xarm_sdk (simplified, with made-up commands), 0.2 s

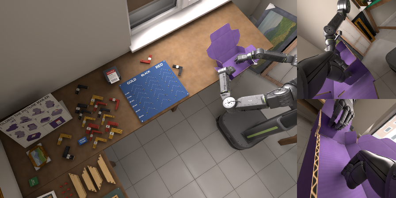R 503 -1 771, 11 18 -98, 54 82 21, 0, tips 18 37 68, 16 32 100, 5 37 63, -8 34 56, -19 33 50. L 438 141 819, 1 -17 -98, -3 98 -17, 0, tips 13 -33 104, 18 -42 105, 1 -42 104, -13 -42 103, -23 -40 92. Base. Camera 121 1124 2444, 28 -16 -95, -51 -86 -1
right.set_servo_cartesian([503.0, -1.0, 771.4, 167.7, -0.2, 146.7])
right.set_gripper_position(0)
right.move_thumb(17.9, 37.1, 67.7)
right.move_index(16.1, 31.9, 99.9)
right.move_middle(5.2, 36.6, 62.7)
right.move_ring(-8.0, 34.0, 55.9)
right.move_little(-18.6, 32.9, 50.1)
left.set_servo_cartesian([437.6, 140.8, 818.9, -170.0, 0.2, -178.0])
left.set_gripper_position(0)
left.move_thumb(13.4, -33.0, 103.8)
left.move_index(17.7, -41.9, 105.4)
left.move_middle(1.3, -42.4, 104.1)
left.move_ring(-12.8, -41.6, 103.2)
left.move_little(-23.0, -40.2, 92.1)
base.move(0.0, 0.0, 0.0)

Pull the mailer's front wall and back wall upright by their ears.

right.set_servo_cartesian([509.7, -2.4, 765.8, 167.7, -0.2, 144.3])
right.move_thumb(18.3, 37.4, 67.8)
right.move_index(14.3, 40.1, 103.8)
right.move_middle(5.2, 36.4, 63.2)
right.move_ring(-8.0, 34.1, 56.2)
right.move_little(-18.6, 33.0, 50.1)
left.set_servo_cartesian([453.7, 142.5, 813.5, -170.1, -0.1, -180.2])
left.move_thumb(19.3, -71.6, 76.8)
left.move_index(14.7, -16.0, 89.4)
left.move_middle(4.2, -33.7, 98.5)
left.move_ring(-8.4, -30.7, 97.2)
left.move_little(-23.5, -40.7, 92.0)
base.move(0.0, -0.1, 0.0)
